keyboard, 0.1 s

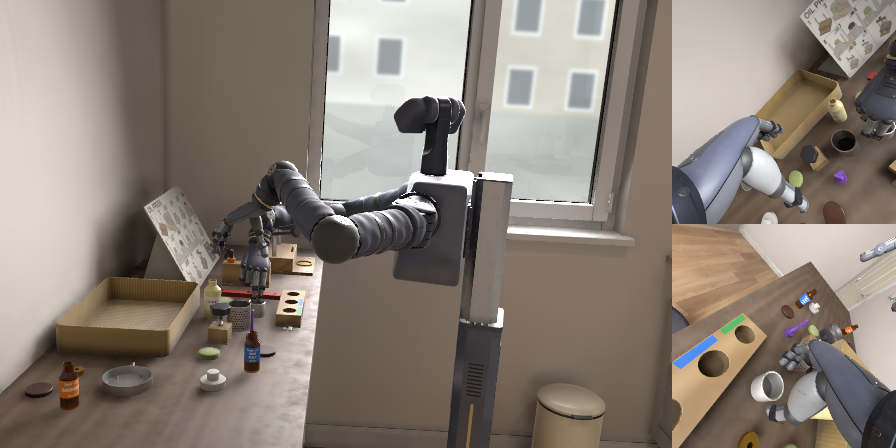R -186 616 1797, -10 99 -1, 7 0 -100, 62, tips 15 9 124, 24 85 125, 6 85 125, -10 40 66, -21 39 60. L -207 440 1598, 0 100 0, 97 0 -25, 96, tips 15 12 123, 21 -106 124, 4 -106 125, -13 -107 122, -28 -104 102. Base. Camera 682, 1 22 98, 100 -6 0

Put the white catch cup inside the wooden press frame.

R> f8 x5 thumb 0 4 0 index 0 -4 0 middle 0 -4 0
